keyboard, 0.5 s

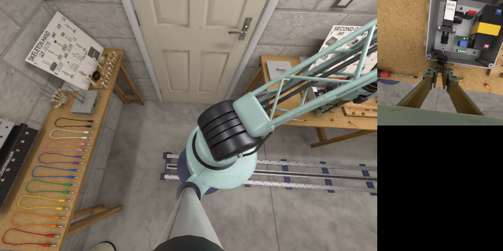R 840 763 398, 0 100 -6, 100 0 -6, 12. Base. Head -45 69. Camera 1627, 0 93 36, 100 0 0

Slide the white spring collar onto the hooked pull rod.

> d1 s1 z13
